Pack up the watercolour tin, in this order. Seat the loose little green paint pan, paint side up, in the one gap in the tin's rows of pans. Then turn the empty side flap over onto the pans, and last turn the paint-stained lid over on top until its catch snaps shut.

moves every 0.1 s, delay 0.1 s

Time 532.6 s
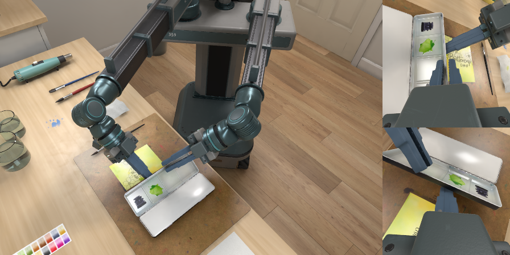C550 R476674351559573466450500413000e447627396 L486664354420558486447443563009e542627388

R506486493496500494500 L526495471491496499500
R505485495496500493500 L525509471494501492500
R506485493496500493500 L520510476495502491500
R509486491496500494500 L514505484495501494500
R510489490497500496500 L510503490496500495500
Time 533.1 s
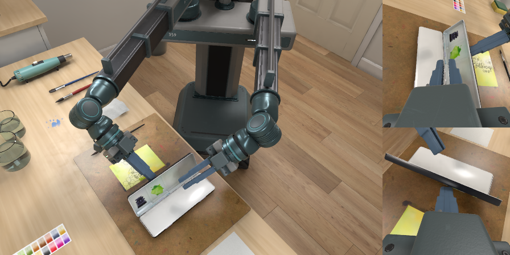C550 R479668347567564462451500413000e445627395 L498664339423558474443454568009e551627382

R511491489498500497500 L508503493497500496500
R511493488499500498500 L506503494498500496500
R511496489 L506503494500501497500
R510498490 L506505493502502496500
R509500491501500501500 L507507492503502495500
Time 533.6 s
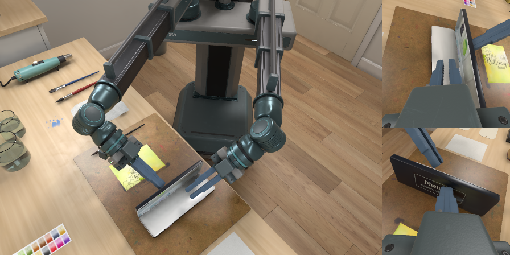C550 R485664340570559460451500413000e448627390 L502667335427562472440462571009e552627378

R506501493501500502500 L506508493504502495500
R504501496 L506509494505503494500
R499497503500500500500 L505509494505503494500
R493492510498500497500 L504507495504503495500
R485488519497500495500 L503505497504503495500
